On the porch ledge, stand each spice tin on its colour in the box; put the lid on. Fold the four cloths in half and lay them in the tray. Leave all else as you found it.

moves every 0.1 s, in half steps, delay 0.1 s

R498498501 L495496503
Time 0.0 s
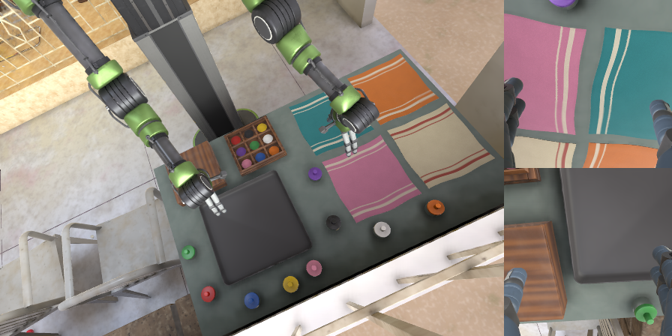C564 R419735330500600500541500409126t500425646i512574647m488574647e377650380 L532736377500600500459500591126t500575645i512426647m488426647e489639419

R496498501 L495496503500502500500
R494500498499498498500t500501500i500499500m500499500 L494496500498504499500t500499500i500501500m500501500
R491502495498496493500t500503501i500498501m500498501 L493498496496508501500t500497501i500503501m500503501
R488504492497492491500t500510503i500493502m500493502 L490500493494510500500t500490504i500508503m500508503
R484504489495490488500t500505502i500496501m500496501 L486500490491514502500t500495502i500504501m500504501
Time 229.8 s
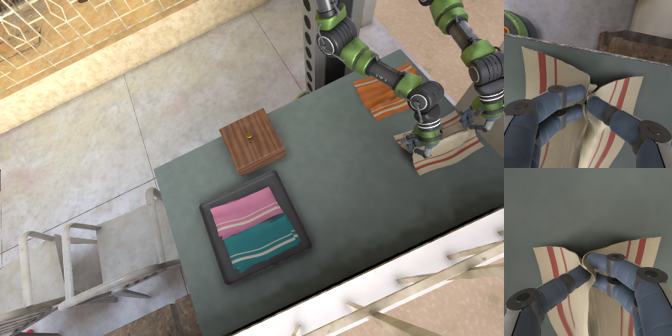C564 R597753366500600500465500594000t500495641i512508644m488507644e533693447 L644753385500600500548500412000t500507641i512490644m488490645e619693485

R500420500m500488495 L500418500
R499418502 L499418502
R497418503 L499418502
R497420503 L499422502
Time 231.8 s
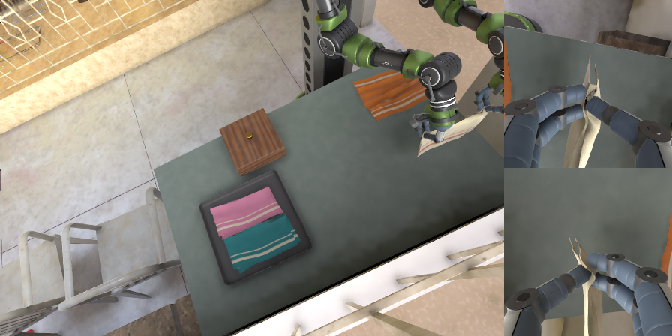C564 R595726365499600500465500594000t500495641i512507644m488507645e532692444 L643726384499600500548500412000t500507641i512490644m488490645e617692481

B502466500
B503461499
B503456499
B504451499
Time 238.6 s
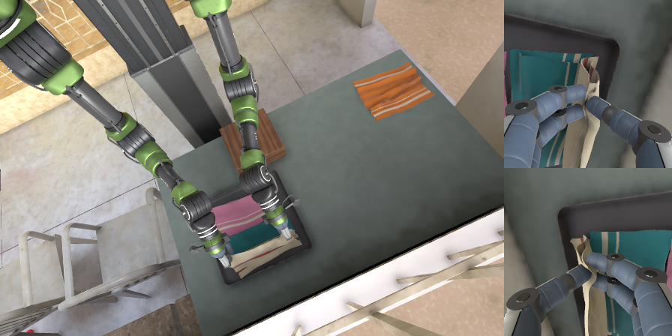C564 R432746277514594469467534588000t500495641i512507644m488507645e358697372 L479745297514594469545466418000t500507642i512490644m488490645e450697414

R483536537495500496500 L485534537494500498500
R485534535495500496500 L485534535494500498500
R485534537494500498500 L485534537494500498500
R485532535494500498500 L485532535494500498500
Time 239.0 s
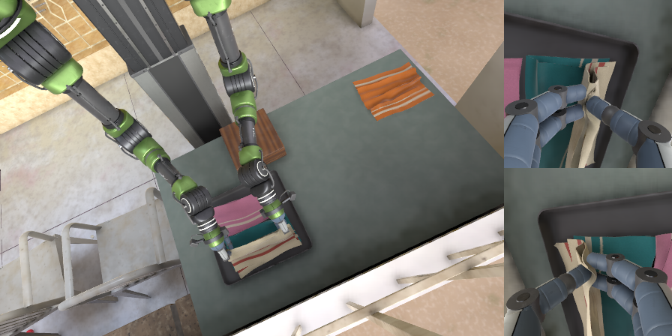C564 R430751282516593467468537587000t500495641i512507644m488507645e354698377 L477751302515593467545463419000t500507642i512490644m488490645e449698421

R486530533494500498500 L486532533494500498500
R486528531494500498500 L486528531494500498500
R489526528 L488526528
R491522524497500497500 L489522524497500497500
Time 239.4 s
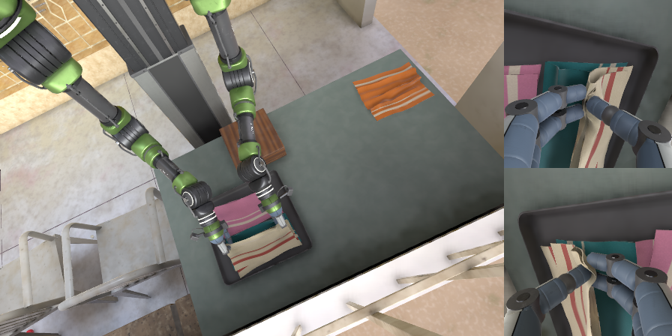C564 R427756287516592464468540586000t500495641i512507644m488507645e350698381 L475756307516592464545460420000t500507642i512490644m488490645e448698426

R492518521 L490518520
R493512515 L493512515496500499500
R495508511498500499500 L494510513
R496506507 L497506510498500499500
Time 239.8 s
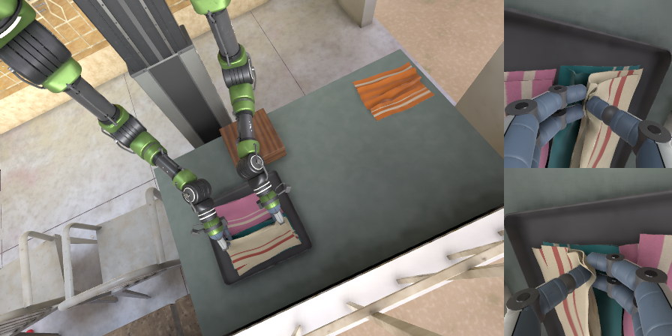C564 R426759291518591462469541586000t500495641i512507644m488507645e347698383 L474759310517591462544458420000t500507642i512490644m488490645e448698430

hold
hold
hold
hold
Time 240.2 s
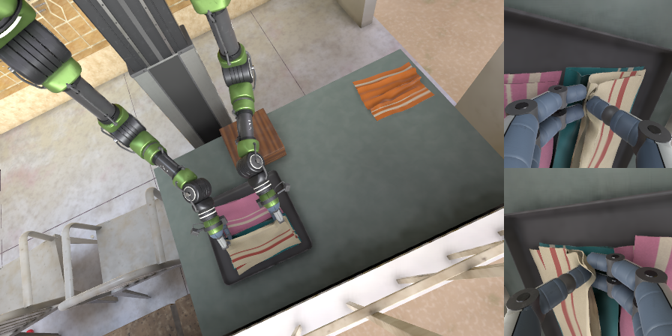C564 R426760291517591462469542585000t500495641i512507644m488507645e347698383 L473760311518591462544458421000t500507642i512490644m488490645e448698431

Rt500509496i500492497m500490496 Lt500490495i500508497m500510496
R499498502t500499500i500500499m500500499 Lt500500499i500501500m500502499
Rt500487503i500510501m500510501 Lt500511503i500492502m500492502
Rt500483504i500514502m500514502 Lt500515504i500489502m500489502
Rt500484504i500513502m500513502 Lt500515504i500489502m500488502
Rt500492502i500507501m500507501 Lt500507502m500494501
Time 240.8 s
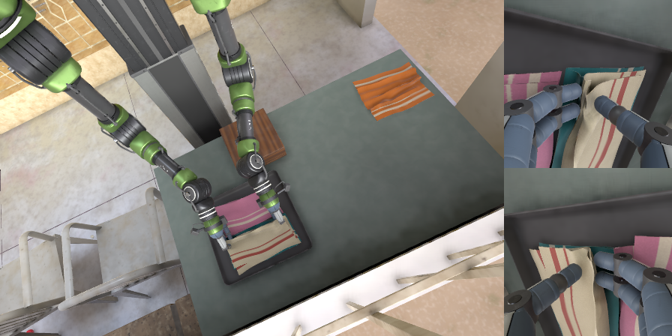C564 R426760291517591462469542585018t500482644i512517646m488517646e347698383 L473760311518591462544458421018t500518645i512483646m488483646e448698431

hold
Li500499500
hold
R499498504502500501500 L499498502502500501500
R497498503504500501500 L499498504506500502500
R496496505507500504500 L499496504507500504500
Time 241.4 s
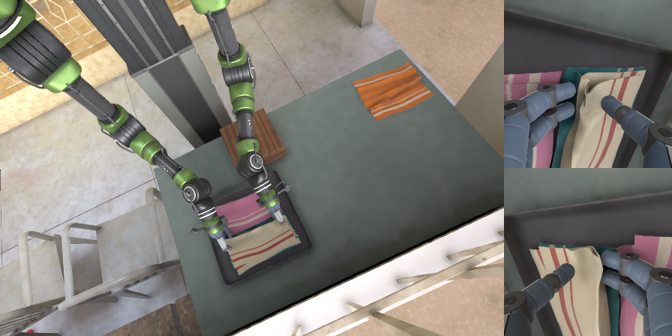C564 R426760291517591462469542585027t500477646i512521646m488521647e347698383 L473760311518591462544458421027t500522646i512479647m488479647e448698431

R496494505511500505500 L496494505511500505500
R498494508513500506500 L496494507513500506500
R495494509517500507500 L495494509517500507500
R495494511519498508500 L495494511519500508500
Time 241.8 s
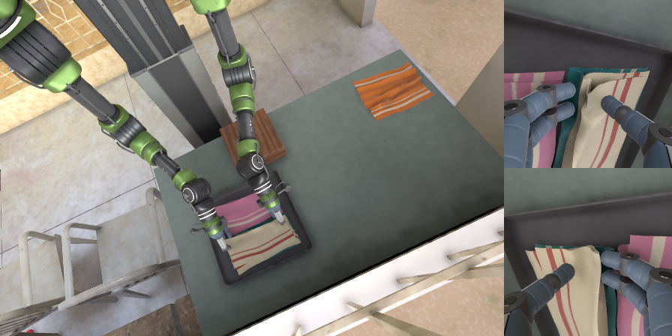C564 R425760292515593467468537587027t500477646i512521646m488521647e348698383 L473760312515593466545463419027t500522646i512479647m488479647e448698430

R493492515519498508500 L493494515518500510500
R493492517518498510500 L491494516520500510500
R492492521518500510500 L490494520520500510500
R489494524520500510500 L489492522521500508500
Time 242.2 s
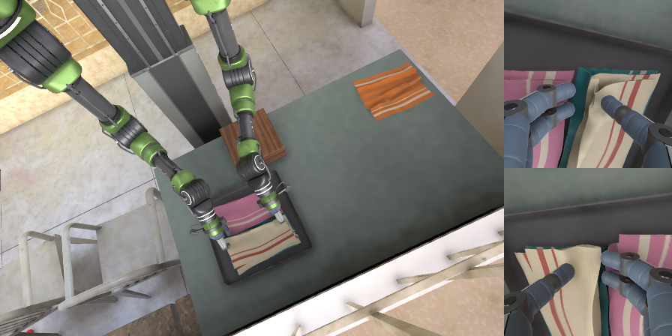C564 R424759294511596476466527590027t500477646i512521646m488521647e349698381 L472759314511596476547474416027t500522646i512479647m488479647e448698428

R488496526520500510500 L488494526521500508500
R488496526521500508500 L488494528521500508500
R489492524519500508500 L488492526518500510500
R489486522519500508500 L489488522516500509500
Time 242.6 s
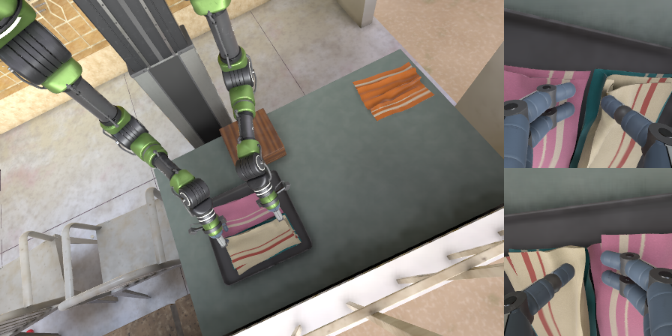C564 R423758298506599486465515592027t500477646i512521646m488521647e350698380 L470758318506599487548485413027t500522646i512479647m488479647e448698426

R490476518515500507500 L491478516515500507500
R494464513511500505500 L493466510511500505500
R498454508507500504500 L496454507508500502500
R499448504505500504500 L499448504505500504500
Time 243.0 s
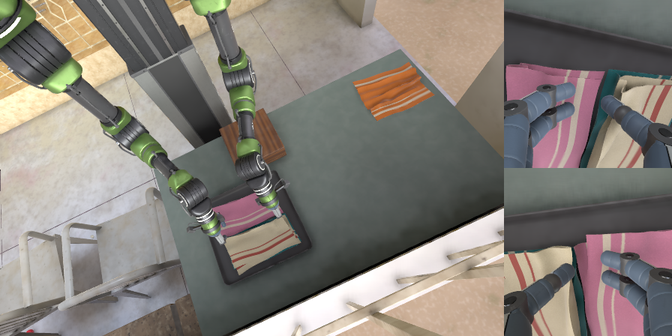C564 R421756301503600495464506593027t500477646i512521646m488521647e351698380 L469756321502600495548495412027t500522646i512479647m488479647e448698425

R499446502 L499444502506500502500
R499446502504500501500 L499446502
R498452501504500501500 L499450502504500501500
R498458501504500501500 L499456502504500501500
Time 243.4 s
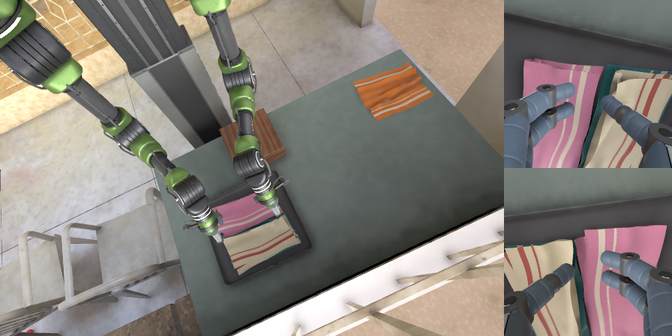C564 R421748301501600497464503593027t500477646i512521646m488521647e352698379 L469748321501600498548498412027t500522646i512479647m488479647e448698423

R499466502504500501500 L500464500
R499474502 L500472500
R500480500 L499482502502500501500
hold
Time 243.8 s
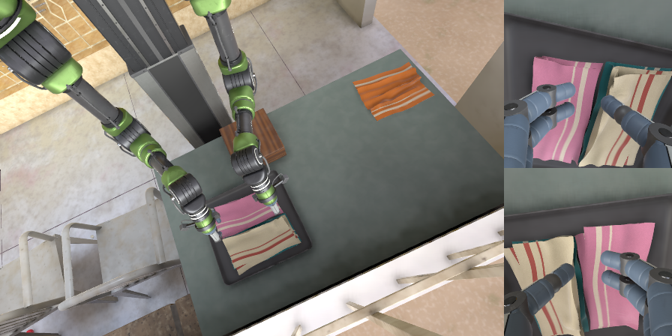C564 R421742301501600499464501593027t500477646i512521646m488521647e353698378 L469742321501600500548499412027t500522646i512479647m488479647e449698422

hold
hold
hold
B500501500
B500505500
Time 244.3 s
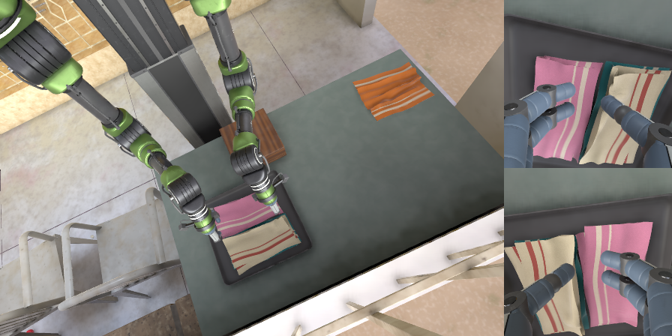C564 R421740301501600500464501593027t500477646i512521646m488521647e353698377 L469740321500600500548500412027t500522646i512479647m488479647e449698421

B499511500
B498518500
R505498506499500502500 B497524500
R505498506 B497530500
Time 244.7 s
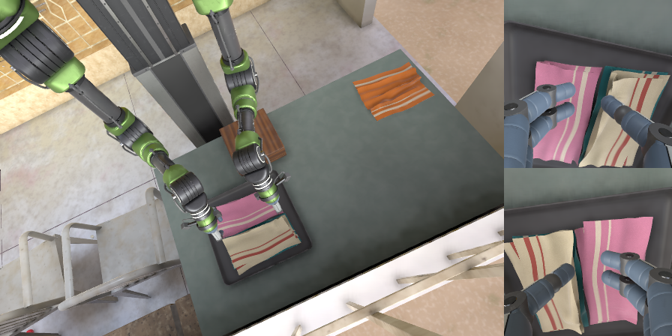C564 R424741303501600500464500593027t500477646i512521646m488521647e356698379 L472740323501600501548500412027t500522646i512479647m488479647e452698423

B497536500
B497541500
B496546500
B495550500
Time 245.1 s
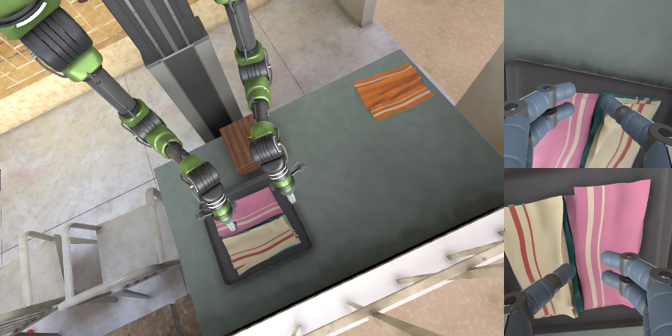C564 R437740310500600500464500593027t500477646i512521646m488521647e369698386 L485740330500600500548500412027t500522646i512479647m488479647e465698430

L501498502 B495555500
B494559499
B494563499
B494566500
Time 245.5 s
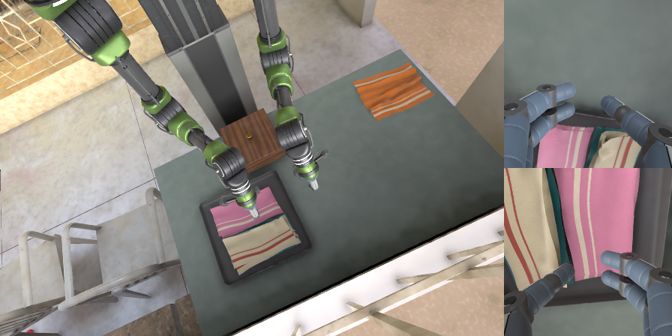C564 R456740321500600500464500593027t500477646i512521646m488521647e389698397 L504740341500600500548500412027t500522646i512479647m488479647e484698441

B494568500
B493570500
B493573500
B493574500
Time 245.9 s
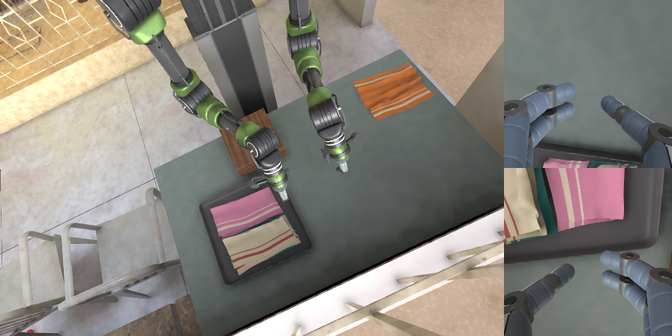C564 R481741334500600500464500593027t500477646i512521646m488521647e413698411 L529740354500600500548500412027t500522646i512479647m488479647e509698454

B493575500
B493575500
B493575500
B493574499
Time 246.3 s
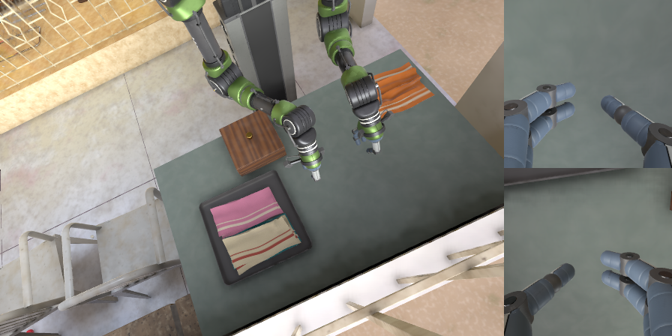C564 R508740350500600500464500593027t500477646i512521646m488521647e440698426 L556740370500600500548500412027t500522646i512479647m488479647e536698470

B494573499
B494572500
B494569500
B493566500
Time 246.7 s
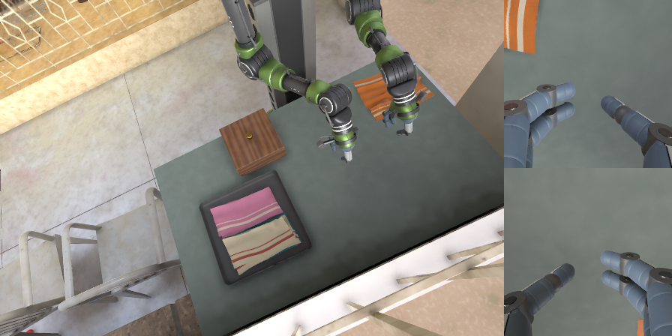C564 R535740364500600500465500594027t500477646i512521646m488521647e467698440 L582740384500600500548500412027t500522646i512479647m488479647e563698484

B494563500
B494559500
B495555500
B495551500
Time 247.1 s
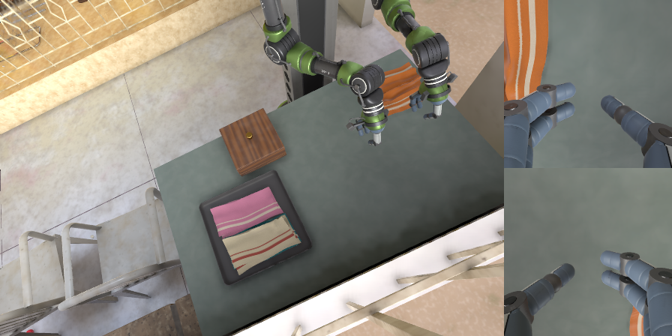C564 R558740377500600500465500594027t500477646i512521646m488521647e490698453 L606740397500600500548500412027t500522646i512479647m488479647e586698497

B496547500
B496541499
B497535499
B497530500
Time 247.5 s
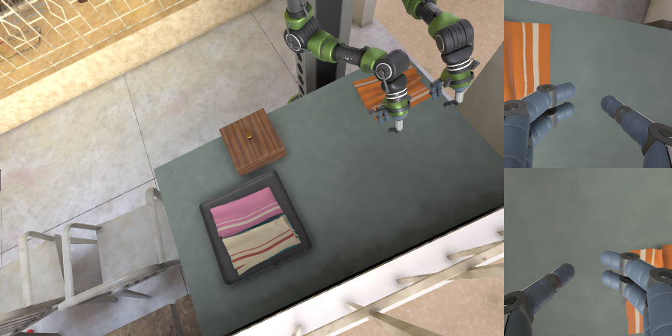C564 R575740387500600500465500594027t500477646i512521646m488521647e507698463 L623740406500600500548500412027t500522646i512479647m488479647e603698506

B498525500
B498519500
B499512500
hold
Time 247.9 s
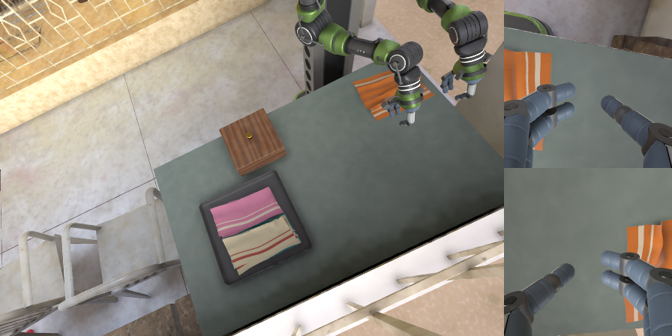C564 R584740392500600500465500594027t500477646i512521646m488521647e517698468 L632740412500600500548500412027t500522646i512479647m488479647e612698511

hold
L494498498500500500500
hold
hold
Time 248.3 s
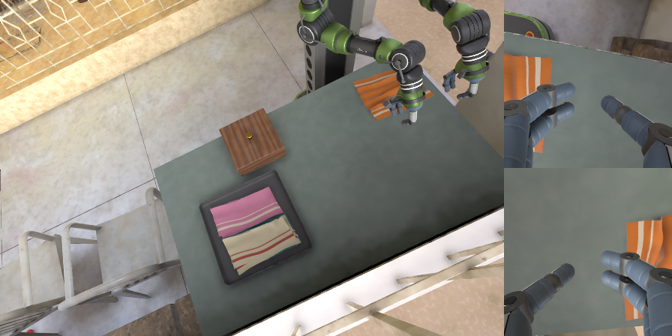C564 R585741392500600500465500594027t500477646i512521646m488521647e518698468 L633740412500600500548500412027t500522646i512479647m488479647e613698512

hold
R499504510t500502500i500499500m500498500 L497504510t500498500i500502500m500501500
R492512519t500504499i500498500m500497499 L490512518t500495498i500503499m500503499
R484524533t500510497i500493499m500492498 L482522532t500497500i500503500m500503500
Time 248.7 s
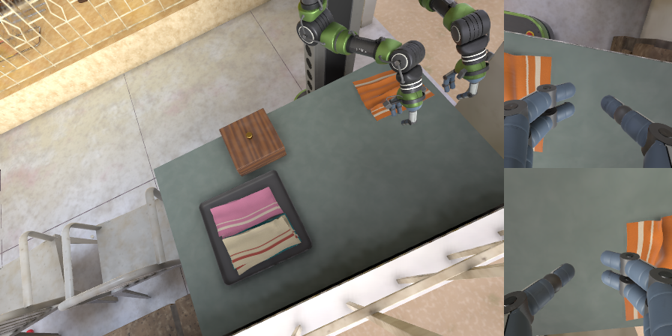C564 R585741392500600500465500594027t500478646i512521646m488521647e518698469 L633740412500600500548500412026t500522646i512479647m488479647e613698512

R479532544t500504500i500496500m500496500 L475532543t500494498i500504499m500504499
R475538555t500503500m500498500 L472538552t500499500i500502500m500502500
R476542560t500507498i500494499m500494499 L469544555t500496499i500503499m500503499
R475544562t500500501i500499500m500500501 L468546559t500491497i500507498m500507498
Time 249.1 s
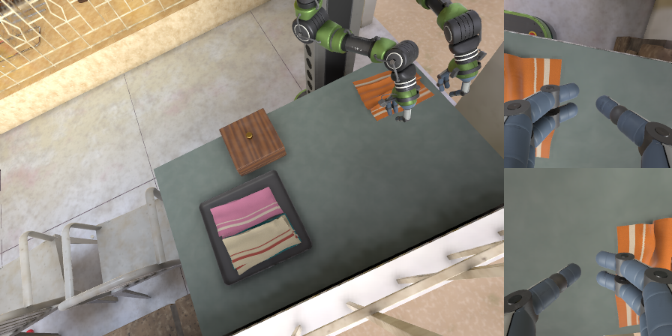C564 R583745398500600500465500594016t500484645i512517646m488516646e513698473 L630745418500600500548500412017t500517644i512483646m488483646e613698518

R473546561t500505498i500495499m500496499 L468546557t500498501i500503501m500504501
R475548557t500498502i500499501m500500501 L469548555t500502501i500499501m500499501
R476550551t500503499i500498499m500497499 L472550550t500499500i500501500m500501500
R484556541t500499502i500499501m500499501 L478556539t500499501i500502500m500502500
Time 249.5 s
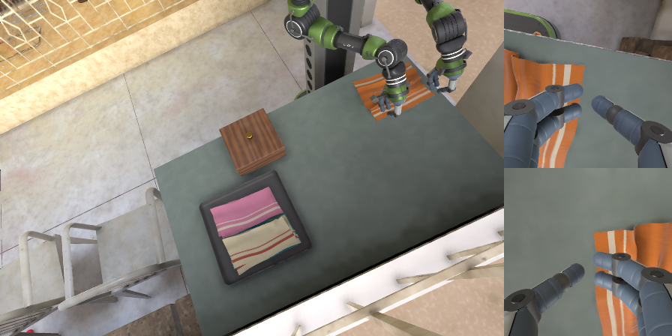C564 R579752407500600499465501594008t500488644i512513646m488513646e506698479 L625752426500600500548500412010t500513645i512486646m488486646e612698528

R487558530t500502499i500498499m500498499 L485558529t500497499i500503499m500503499
R493552517t500508497i500493498m500494498 L491552516t500492497i500507498m500507498
R495542509t500500501i500501500m500500501 L495542509t500501500i500499500m500499500
Rt500505498i500496499m500496499 L496526505t500495498i500504499m500504499
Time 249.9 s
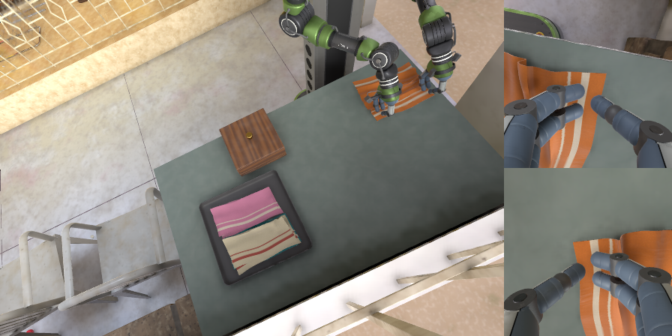C564 R577761413500600500465500594003t500490644i512510645m488510645e502698482 L622761432500600500548500412004t500510644i512489645m488489645e612697533

R499512504t500497502i500501502m500501501 Lt500503503i500499502m500499502
Rt500503499i500498500m500497499 Lt500498500i500501500m500502500
Rt500497502i500501501m500501501 L499500502t500491496i500507497m500508497
Rt500504499i500497499m500497499 Lt500499500i500501500m500501500
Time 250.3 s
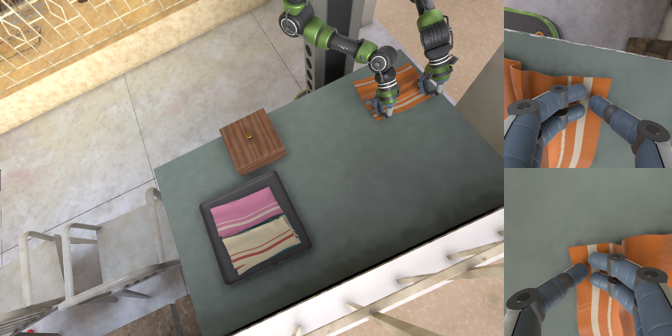C564 R576764413500600500465500594000t500491644i512509646m488509645e502698482 L622765432500600500548500412002t500509644i512490646m488490646e612697533

Rt500497501i500501501m500502501 Lt500495498i500505499m500504499
R498502499 L500500500t500507503i500497502m500496502
R498504499 L499504502i500497502
R498508501 L499506502
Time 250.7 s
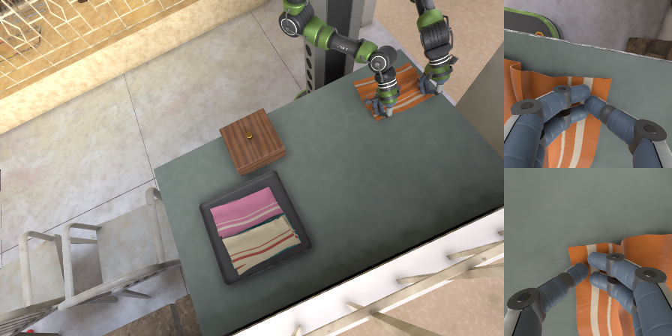C564 R576765413500600500465500594001t500491645i512509646m488509646e502698482 L622765432500600500548500412000t500505643i512494645m488494645e612697533

R499506502 L499508502t500502501
R499506502
L499506502
R500504500t500500501 L501504498
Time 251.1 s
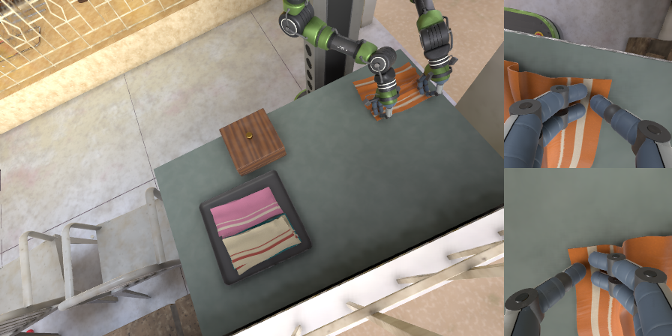C564 R576765413500600499465501594003t500489645i512509646m488510646e502698482 L622765432500600500548500412003t500511645i512491646m488491646e612697533

R502504494 L502504494
R507502485i500501501 L507502485
R509502476t500499501 L509502476i500499501
R515502465t500498501 L515502465t500501501
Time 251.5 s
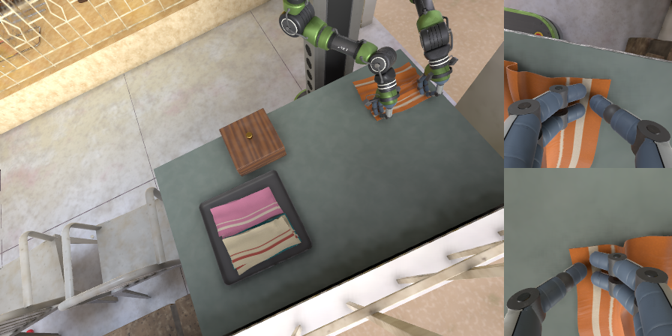C564 R577765413500600499465501594003t500491645i512511647m488510646e503698481 L622765431500600500548500412004t500510645i512489647m488490646e612697532

R520504456i500496499 L518504453i500503500
R522504448i500493498 L520504448i500507498
R523504444i500491497 L521504444i500511497
R523502444t500500499i500491497 L523504444i500514496
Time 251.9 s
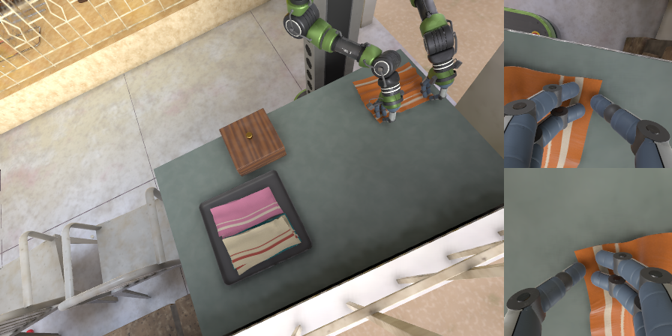C564 R579765407500600500465500594007t500489646i512516648m488510646e507698478 L624765426500600501548501412009t500511646i512480649m488490646e612698526

R522500446i500490498 L523500444i500507498
R520500448i500497500 L522500446i500504499
R519500449m500498500 L519500449t500501500i500500501
R520500448i500502501 L521500450498498499500i500498501
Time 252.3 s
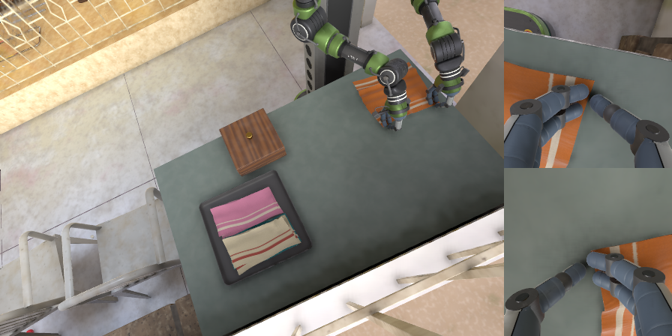C564 R582765399500600500465500594004t500489645i512507646m488514647e513698473 L628765417500600501548501412004t500511646i512492646m488488647e613698518

R519500449m500497500 L521500450
R521500450i500502500m500499500 L522500448m500505499
R521500450500500500500 L519500449
R518502453 L518500453m500501500
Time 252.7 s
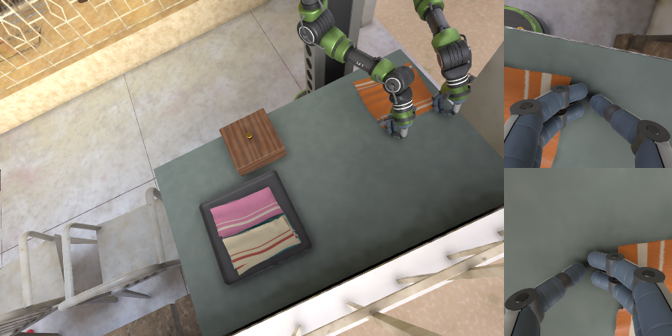C564 R586765390500600500465500594004t500489645i512509647m488510647e519698467 L631765409500600500548500412004t500511645i512491647m488489647e614698510

R517502457 L517500457
R513500464 L515500465
R511500472 L511502472
R508502481m500497499 L507502483
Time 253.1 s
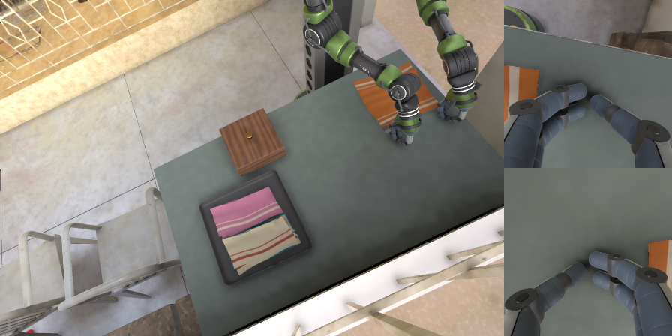C564 R588765383500600500465500594005t500489645i512510646m488512647e524697462 L634765402500600500548500412004t500511645i512490647m488490647e615697502

L503502490
hold
R500500500
Rt500500501m500498500 Li500503499
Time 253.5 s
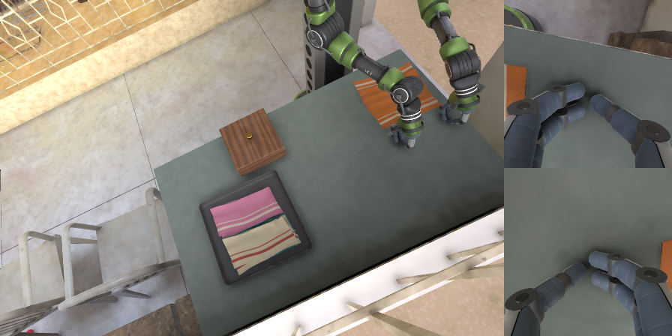C564 R589766381500600500465500594004t500489645i512510646m488510646e525696460 L635765400500600500549500413005t500511646i512488647m488490647e615696500

Rm500499500
Rt500497501i500502500m500503500 L500500500t500502500i500502499m500498500
R499490502t500496501 L499492502t500503500
R499480502t500493501i500504500m500505500 L499482502t500506500i500497500m500495500
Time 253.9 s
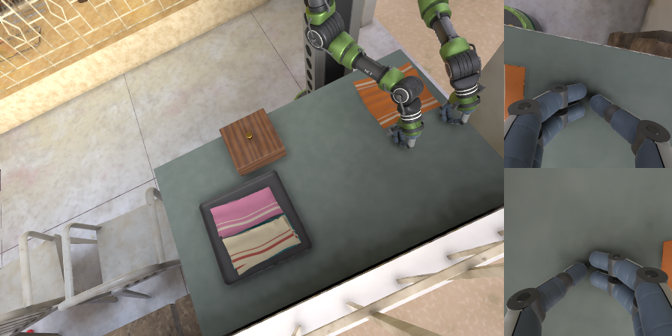C564 R589766381500600500465500594003t500490645i512511646m488510646e525696460 L635766399500600500549500413004t500511645i512490646m488490646e615696499

R499462502 L499464504m500496500
R498448506i500504500m500504500 L496450505t500504500i500495500m500496500
R493440517t500498499 L493442517500502500500
R486442531t500497499i500504500m500504500 L488444528t500503500i500495500m500496500
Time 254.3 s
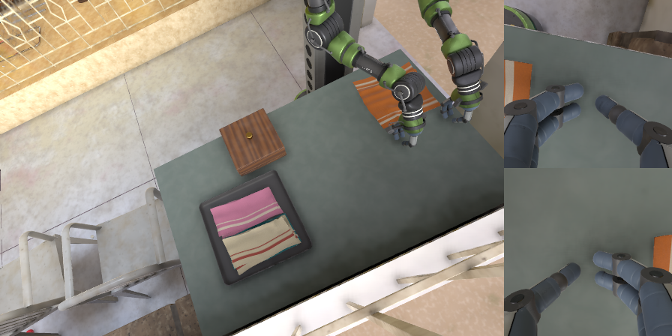C564 R589760381500600500465500594014t500483646i512515646m488515646e525696460 L635760399500600500548500413014t500517645i512486646m488485647e615697500

R478456552 L479456548
R471474571t500496500i500504500m500504500 L473470563t500504500i500495500m500496500
R465488583 L466486580
R462494591t500496500i500504500m500504500 L463494587t500504500i500496500m500496500
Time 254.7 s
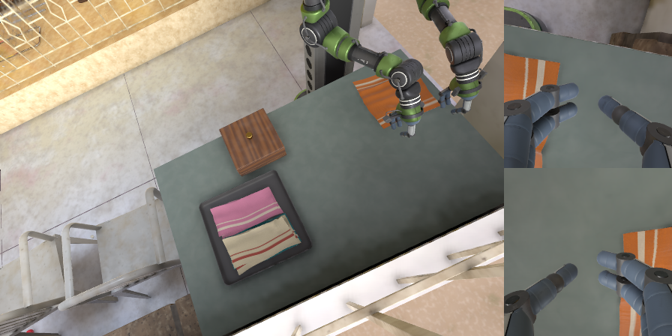C564 R586753389500600500465500594022t500480645i512518646m488518646e520698466 L632754407500600500548500412022t500520645i512481646m488481647e614698507

R461498595 L462498591
R459500596t500496500i500504500m500505500 L462500591t500504500i500496500m500496500
R459500596 L462500591m500497500
R459500596t500496500i500505500m500504500 L460500590t500504500i500496500m500496500
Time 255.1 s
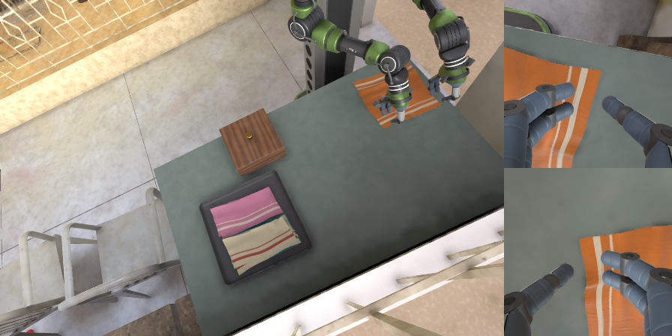C564 R580753403500600500465500594030t500476645i512522646m488523646e510698476 L626753421500600500548500412030t500524645i512477646m488477647e612698521

R459500596 L462500591
R461500595t500496500i500504500m500504500 L462500591t500504500i500496500m500496500
R462506591i500503500 L464506585502500501500
R467512582t500496500i500504500m500504500 L469514576t500504500i500496500m500496500
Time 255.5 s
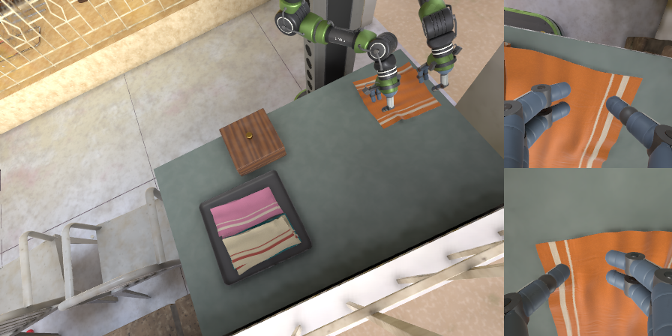C564 R574753418500600500465500594038t500472645i512527646m488527646e498697484 L620753435500600500548500412038t500528645i512473646m488473647e613697535

R473524563 L475524557
R481532542t500496500i500504500m500504500 L484532539t500504500i500496500m500496500
R489536524 L490534520
R495532511 L495532511
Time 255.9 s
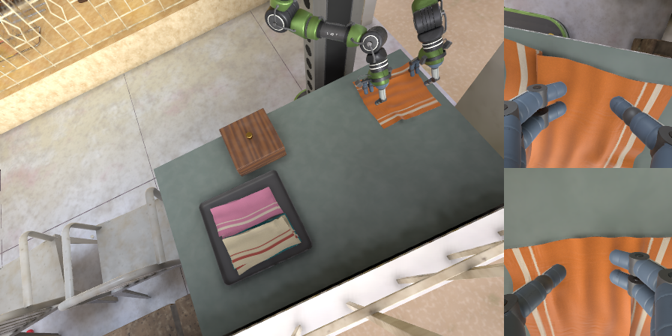C564 R570757428500600500465500594046t500468645i512531647m488531646e489695487 L616757444500600500548500412046t500532645i512469646m488469647e615695544

R498522506 L497522503
Lm500499500
hold
hold
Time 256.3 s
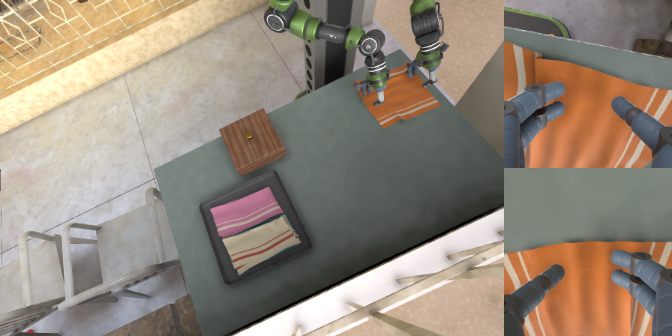C564 R570760429500600500465500594048t500467645i512532647m488532646e488695487 L616761444500600501548501412049t500534645i512468646m488468647e615695545

hold
hold
R500500500
R501500498 L500500500
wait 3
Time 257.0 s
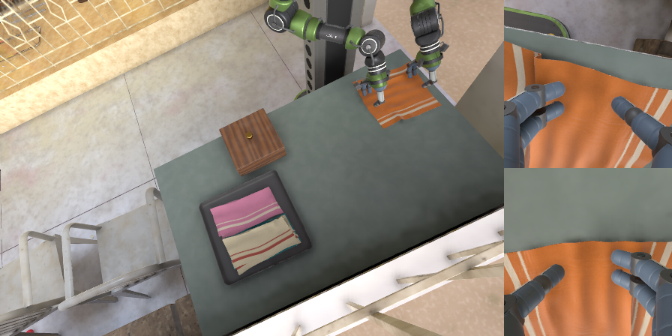C564 R570760429500600500465500594048t500467645i512532647m488532646e489695487 L616761444500600501548501412049t500534645i512468646m488468647e615695545

R498502501 L500502500
R498518501 L500518500
R498536501 L500532500
R500538500 L499536502
R500528500 L499526502
